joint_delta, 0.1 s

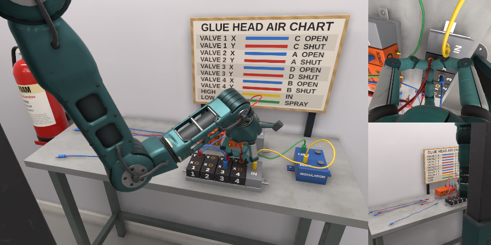R joints 41 8 104 23 -68 155, 440 -238 65, 17 1 -99, -95 27 -16, 8, tips 0 -13 136, 10 6 136, -11 6 137. Torso joints 766. Base. Camera -190 -326 534, 80 35 -48, 37 -93 -5

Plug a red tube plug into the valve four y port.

R500500500500500500492t500510493i487492490m513493490 B500500500
